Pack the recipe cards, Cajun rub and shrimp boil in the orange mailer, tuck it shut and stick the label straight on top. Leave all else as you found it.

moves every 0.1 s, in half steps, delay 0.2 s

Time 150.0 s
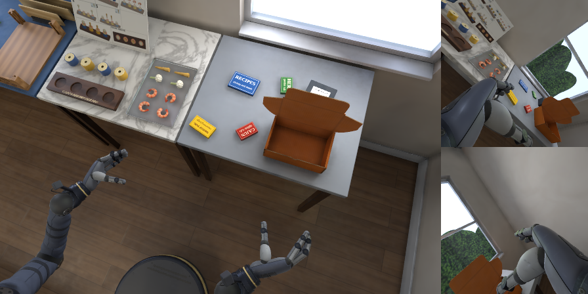C570 R529704263533517593591469474096t515488623i521606624m504606625r487607622l472604602e484774186 L398732319598511514516482403096t515512623i521394624m504394625r487393622l472396602e318779243

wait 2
Li501500500r500511501l500502501
Li502500500m501500500r500542494l502524507
Li502500500m502500500r502563467l506554496
Lr503550448l507560468
Ll505538455
Ll501511465
Ll500500486
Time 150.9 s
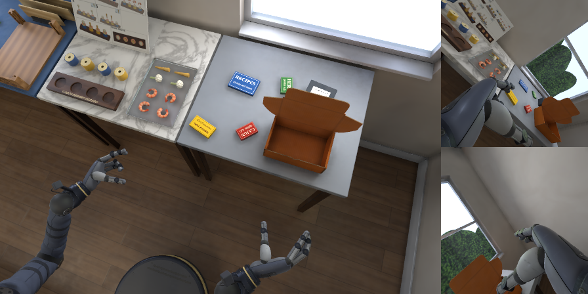C570 R529704263533517593591469474096t515488623i521606624m504606625r487607622l472604602e484774186 L398732319598511514516482403096t515512623i523395624m506394625r489457590l477451597e318779243

Lr500500498l500498495
R500494500 L500494500r500499496l501499497
R500482500e500482500 L500482500r500499496e500482500
R500466500e498464499 L500466500r500500498l500500499e500464500
R498452499e501454503 L498452499r500500499e501454503
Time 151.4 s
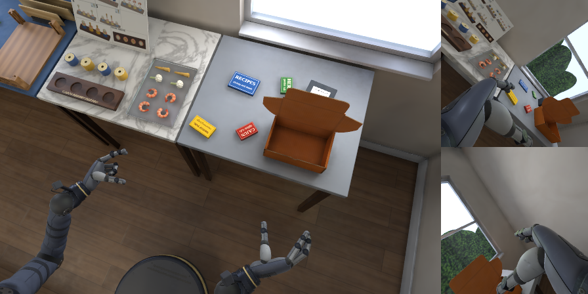C570 R529703263533517593591469474096t515488623i521606624m504606625r487607622l472604602e485774186 L398732319598512514516482403096t515512623i523394624m506394625r490460569l479461561e318779243

R498448499e507452508 L499448497e503456506
R500450500e506454506 L500452500e502458505
R502456501e502458501 L502458501e501458503
R500460500e498460499 L500460500e500458500
R498466499e494462494 L498464499e498460495
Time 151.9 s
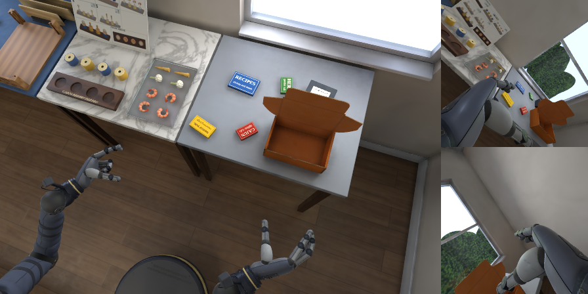C570 R529691263533517593591469474096t515488623i521606624m504606625r487607622l472604602e486763187 L398720319598512514516481403096t515512623i523394624m506394625r490460566l479461560e318768244

R498480499e489472487 L498478499e497468489
Re491488491 L500492500
hold
R502500501
hold
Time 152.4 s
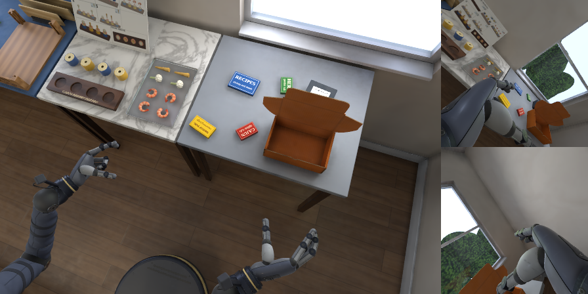C570 R529684263532517593591469474096t515488623i521606624m504606625r487607622l472604602e484755186 L398713319598512514516482403096t515512623i523394624m506394625r490460566l479461560e318759243

hold
R493512505 L482502499502500505500
R483530514 L463508500502502513500
R468556525 L435518502502504524500
R454574534e423538482 L409522502505504532500
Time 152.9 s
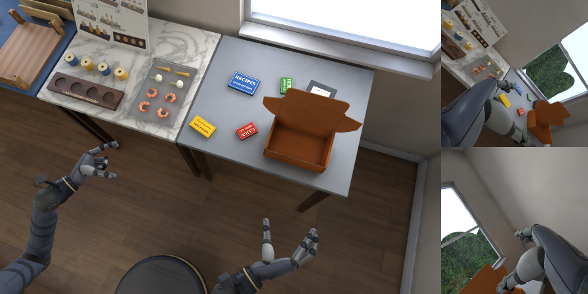C570 R529685263533517593592469474096t515488623i521606624m504606625r487607622l472604602e484756186 L397713319598513514517482403096t515512623i523394624m506394625r490460566l479461560e317759243

R438584534e408538476 L395526503507504536500
R429586529e415530464 L391528503506506535500
R424584522e443518445 L392528501506506535500
R421584518e458510440 L394526501507504533500
R422584512e470504442 L396528502507504533500
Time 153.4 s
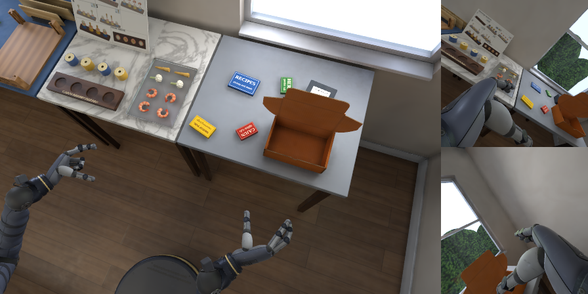C570 R515705271533517593591469474096t515488623i521606624m504606625r487607622l472604602e464765180 L374721320591539512517491402096t515512623i523394624m506394625r490460566l479461560e292749241

R424580508e485498446 L396528502505504532500
R438566504e487496458 L395528503504504534500
R457552503e491496472 L395530503505504537500
R478530502e499498486 L400530503506506538500
R493512501e503500495 L408526501506506535500
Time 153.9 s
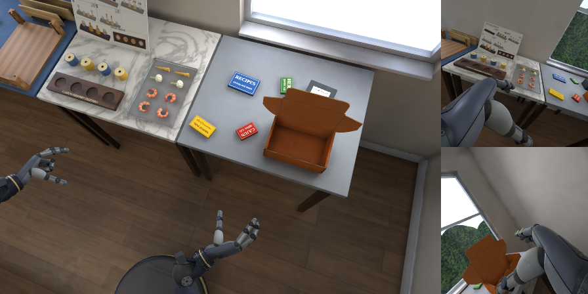C570 R495726273533517593591469473096t515488623i521606624m504606625r487607622l472604602e456765166 L345729320576565511514500401096t515512623i523394624m506394625r490460566l479461560e272735230

L431518500504504525500
L456512501502502517500
L479506500501500510500
L496502500
hold
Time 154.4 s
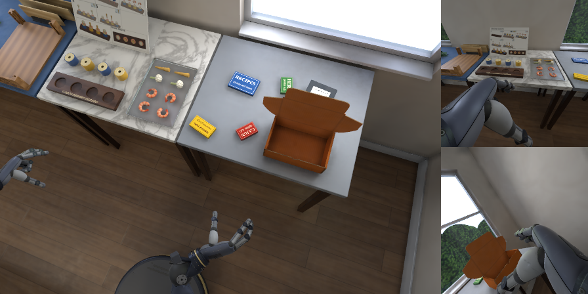C570 R492730274533517593591469474096t515488623i521606624m504606625r487607622l472604602e456765164 L323736320557582511509507401096t515512623i523394624m506394625r490460566l479461560e266729222

hold
hold
L500500500 B503500494
B508500484
B515500471
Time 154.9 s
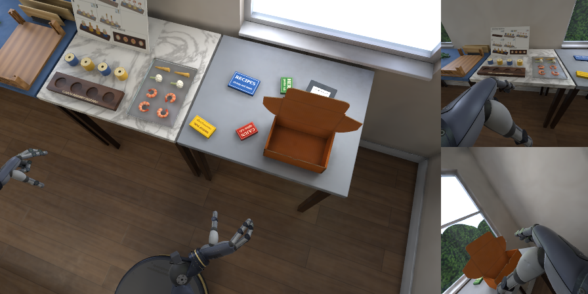C570 R492730274533517593591469474096t515488623i521606624m504606625r487607622l472604602e456765164 L322736320555583512509508401096t515512623i523394624m506394625r490460566l479461560e266729222

L506502506 B521499460
R505504503 B526499449
B530498441
B535498434
R501500498 L503500499 B538498428
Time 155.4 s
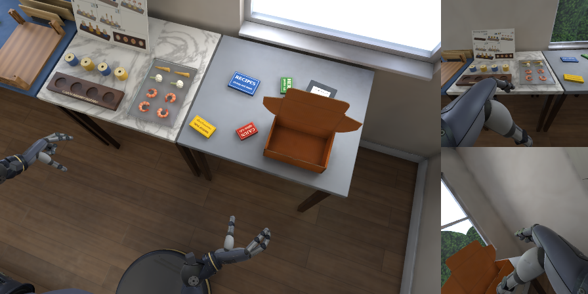C570 R506730268543517589588469463096t515488623i521606624m504606625r487607622l472604602e457765163 L342736334556583505498508400096t515512623i523394624m506394625r490460566l479461560e275729244

B540497424
L503500502 B541497420
R504500497 B541497420
R502500497 B541497422
B539497425
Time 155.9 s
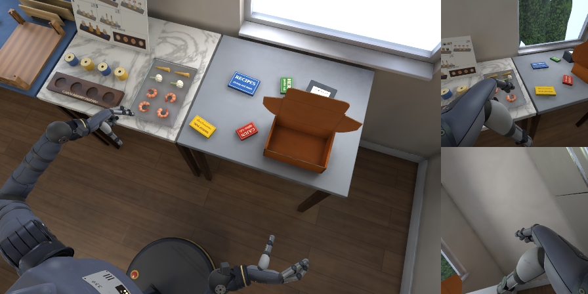C570 R537730248567518572573469439096t515488623i521606624m504606625r487607622l472604602e459765162 L401736359555583488468508405096t515512623i523394624m506394625r490460566l479461560e305729289

B537497430
B533498437
B529498446
R498498499 B524498455
L495498497 B519499464
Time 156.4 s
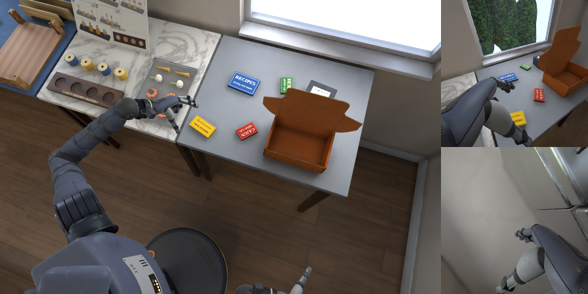C570 R557730225583518553556469423096t515488623i521606624m504606625r487607622l472604602e460765160 L452736366550583475446508416096t515512623i523394624m506394625r490460566l479461560e346729324

R497498501 B513499477
L496498500 B507499488
R496498503 L493498501 B505499498
B513499507
B527500515
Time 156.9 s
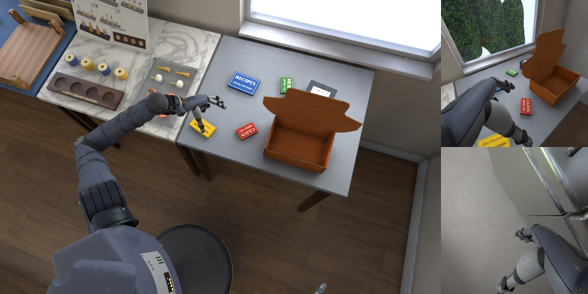C570 R565730213588518543547469417096t515488623i521606624m504606625r487607622l472604602e461765160 L476736365547583470437508423096t515512623i523394624m506394625r490460566l479461560e367729336

B541500523
B551501530
L506504506 B558501533
B562502536
B562502536
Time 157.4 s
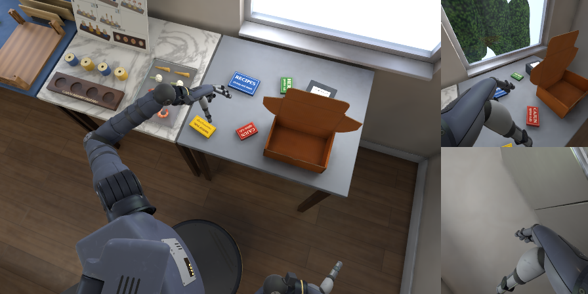C570 R579730228586517548551469420096t515488623i521606624m504606625r487607622l472604602e479765170 L482736375549583472441508419096t515512623i523394624m506394625r490460566l479461560e375729340

B559502535
B553502530
B544502525
L497498498 B532501517
L496496495 B518501509
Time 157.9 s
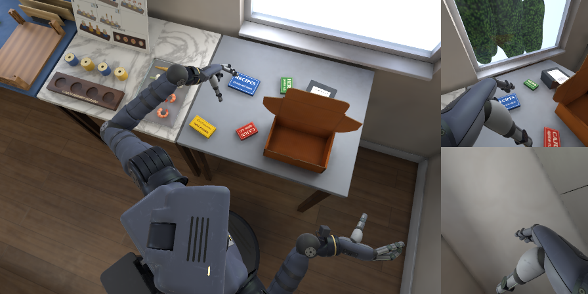C570 R606730267579518559561469427096t515488623i521606624m504606625r487607622l472604602e511765194 L491737400552583479452508413096t515512623i523394624m506394625r490460566l479461560e388729350

hold
hold
hold
hold
R503502502
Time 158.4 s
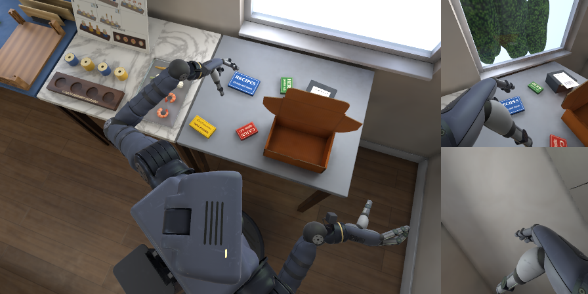C570 R610729274577517561563469429096t515488623i521606624m504606625r487607622l472604602e520765202 L491736404553583480455508411096t515512623i523394624m506394625r490460566l479461560e391729353

hold
hold
hold
hold
hold
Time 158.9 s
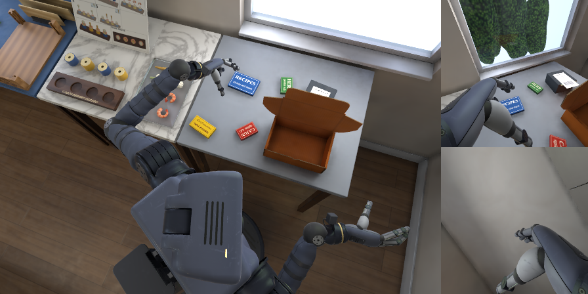C570 R610730274578517561563469428096t515488623i521606624m504606625r487607622l472604602e520765201 L492736404553583480454508411096t515512623i523394624m506394625r490460566l479461560e391729353

L504510509 B500500500
L506522522
L512540541
L518558558
L523568570
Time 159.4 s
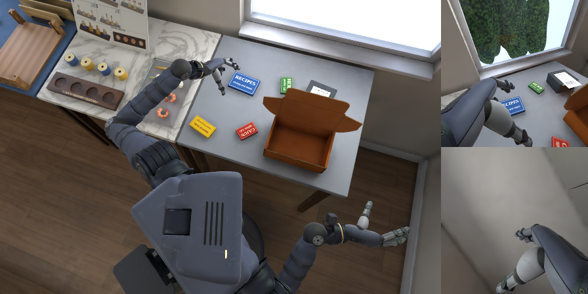C570 R610730274578517561563469428096t515488623i521606624m504606625r487607622l472604602e520765201 L493739408553583480454508411096t515512623i523394624m506394625r490460566l479461560e392729354

L522572576
L521572578
L522572576
L523570570
L521566560
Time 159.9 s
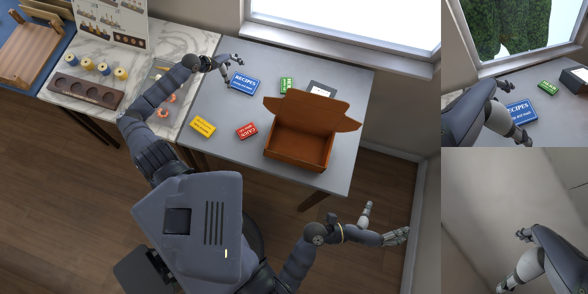C570 R610730274578517561563469428096t515488623i521606624m504606625r487607622l472604602e520765201 L498758427552583479454507412096t515512623i523394624m506394625r490460566l479461560e401731361

L517552539
L510534519
L503516506
hold
hold
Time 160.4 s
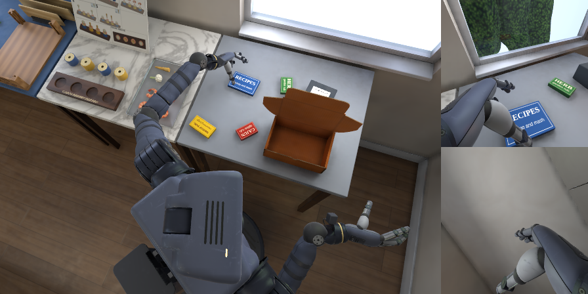C570 R610730274578517561563469428096t515488623i521606624m504606625r487607622l472604602e520765201 L502771438553583480454508412096t515512623i523394624m506394625r490460566l479461560e414736365

hold
L503510499
L506520497
L510538494
L513550493
L514556492
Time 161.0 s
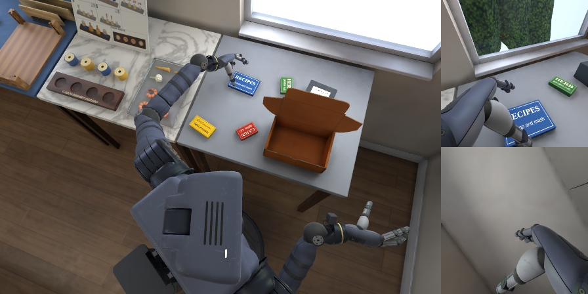C570 R610730274578517561563469428096t515488623i521606624m504606625r487607622l472604602e520765201 L503774438553583480454508411096t515512623i523394624m506394625r490460566l479461560e415737364

L511550492
L508540493
L507530495
L504520497
L503510499
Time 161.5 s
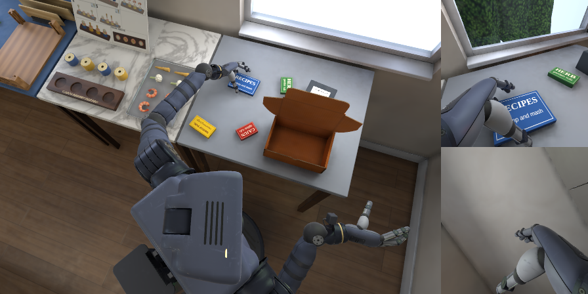C570 R610730274578517561563469428096t515488623i521606624m504606625r487607622l472604602e520765201 L506786436553583480454508411096t515512623i523394624m506394625r490460566l479461560e420742362

hold
L501504498
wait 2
Lt499491502i500511501m500508500
Lt499488502i500515501m500512500
Lm500512500
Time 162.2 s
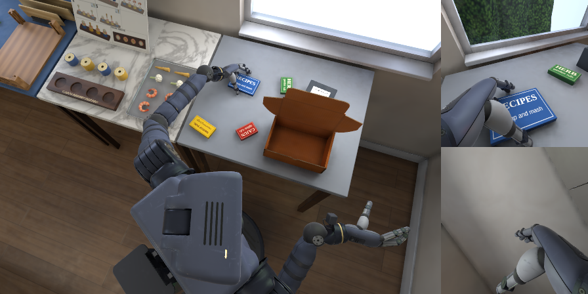C570 R610730274578517561563469428096t515488623i521606624m504606625r487607622l472604602e520765201 L506789436553583480454507411096t516513623i523394624m506394625r490460566l479461560e421743362

Lt498492501m500505500
L500506500t498494500i500499500m500504500
Lt498494500
Lt498493500
Lt498491501i500504500m500503500
Lt498480502i500510501m500509500r500500497l500500498
Lt498469501i499515501m500515499l501500497
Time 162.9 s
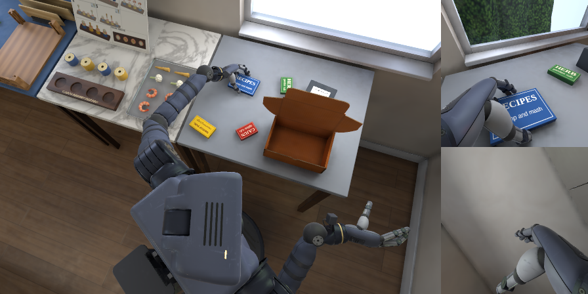C570 R610730274578517561563469428096t515488623i521606624m504606625r487607622l472604602e520765201 L506788436553583480454508411082t518504624i523407625m506407625r490460566l479461560e421743362

Lt498471501r500500497
Lt498472500i499510500r500500497l501499497
L500502500m500517498r500500497
L501492498t499470499m500518498r500500497l500500498
L499474486r500500497l500500498
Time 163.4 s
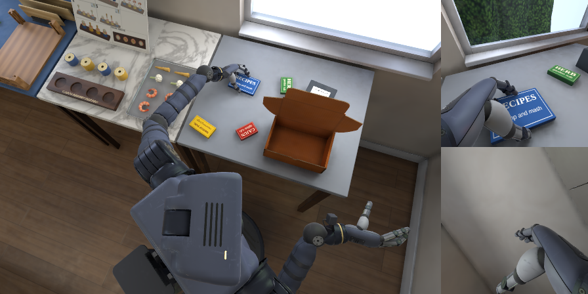C570 R610730274578517561563469428096t515488623i521606624m504606625r487607622l472604602e520765201 L506788436553582480454508411076t518501625i524414626m506407626r490460562l479460556e421743361

L494456465501502503500t500471499l500500498
L487450438501504503500t500472499m501518498r500499497l500499498
L482452412501506503500
L481458398501508503500
L483462394501508503500t500473500m500517498r499499499l500499499
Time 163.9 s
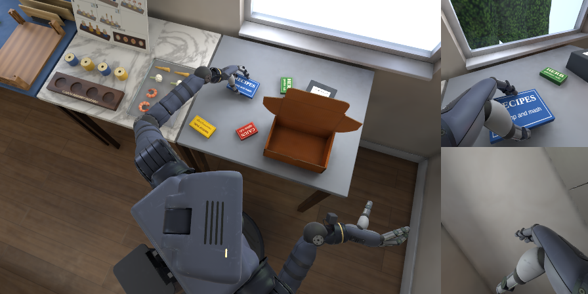C570 R610730274578517561563469428096t515488623i521606624m504606625r487607622l472604602e520765201 L505780426551584480453507412075t517500625i524414626m506407626r490459558l479460553e413741360

L487464392501508503500
L492464390499508502500t501474499r499499499l500499499
L502464389499506502500r500498499
L511464389i498508499
L524464395501500503500
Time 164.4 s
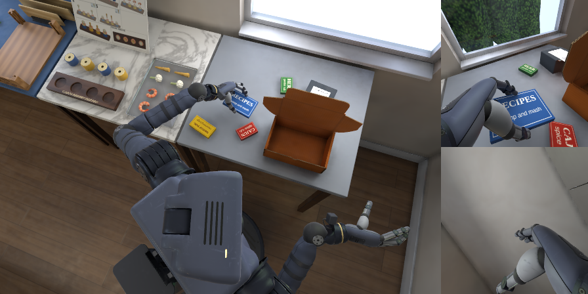C570 R610730274578517561563469428096t515488623i521606624m504606625r487607622l472604602e520765201 L501770398548585478447507415075t517500625i524414626m505407626r490458556l478458551e397738349

L539466401501498503500t500476500i499507500m501516498
L556468408501496503500t500478500i499506500m501513499e557556477
L570472415501492503500t500480500i499505500m501512499e583564482
L582476427502490501500t500481501m501513499e604564490
L591482436500490500500t500482501i499504500m501514499
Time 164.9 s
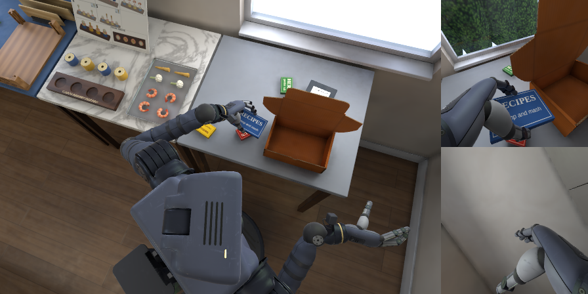C570 R610729274578517561563469428096t515488623i521606624m504606625r487607622l472604602e520765201 L512761371546586480449507414076t517500625i523413626m505406626r490457556l478458551e401747340

L597488444499490502500
L602492452499490502500
L608496459501490503500t500480500i499505500
L609500465501490503500
L605504472502490501500e608496496
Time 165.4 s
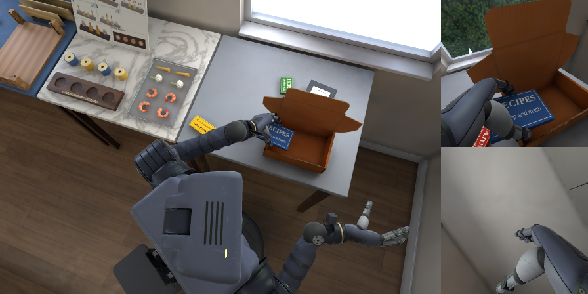C570 R610730274578518561563469428096t515488623i521606624m504606625r487607622l472604602e520765201 L537758356547587485458507410076t517501625i523413626m505406626r490457556l478458551e433761336

L600508478502492501500e587478528
L579510485502494501500e567472544
L552508493500496500500e542474540
L526506498t499482501e519484527
Le507492513
